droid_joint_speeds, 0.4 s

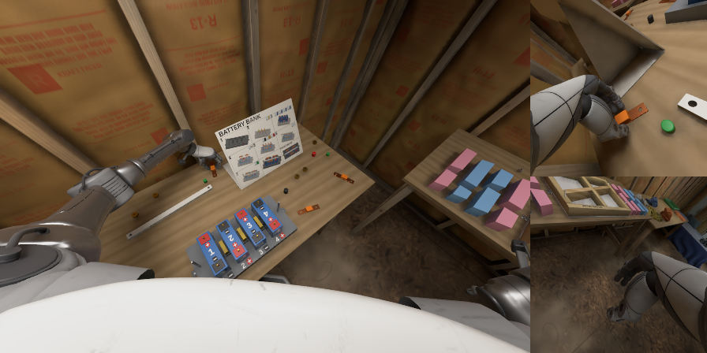R joints -47 50 15 140 23 -104 125, 184 -588 184, 9 9 -99, -35 -93 -12, 55, tips 13 15 134, 26 86 136, 7 86 135, -11 43 71. L joints 37 43 -41 63 91 -55 -61, 671 336 23, 0 0 -100, -43 90 0, 33, tips 15 -27 134, 25 -75 135, 7 -75 135, -11 -44 72. Torso joints 923. Base. Head 5 55. Camera 125 6 760, 57 5 -82, 9 -100 0

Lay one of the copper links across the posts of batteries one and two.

[0.00, 0.00, 0.00, 0.00, 0.00, 0.00, 0.00, 0.47, 0.000, 0.000, 0.000, 0.000, 0.000, 0.000, 0.000, 0.000, 0.000, 0.000, 0.000, 0.000, 0.00, -0.02, 0.00, -0.03, 0.00, 0.00, -0.02, 0.84, 0.002, -0.017, 0.000, 0.000, 0.021, 0.000, 0.000, 0.020, 0.000, 0.000, 0.000, 0.000, 0.000, 0.000, 0.000, 0.000, 0.00, 0.00]
